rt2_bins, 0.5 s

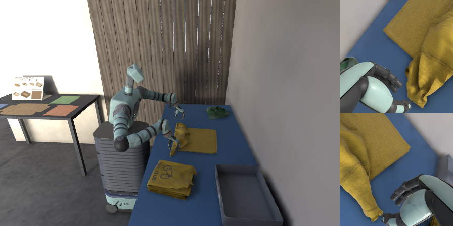R 450 -318 69, -19 0 -98, 98 1 -19, 26, tips 13 20 104, 18 59 105, 3 59 105. L 465 159 67, -19 2 -98, -98 7 19, 26, tips 13 -20 104, 17 -58 105, 4 -59 105. Base. Camera 550 -1417 848, -10 90 -42, 100 10 -2

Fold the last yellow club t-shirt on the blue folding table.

0 156 173 141 128 150 109 173 128 128 128 128 128 128 128 128 128 173 86 141 130 149 122 173 128 128 128 128 128 128 128 128 128 128 128 128
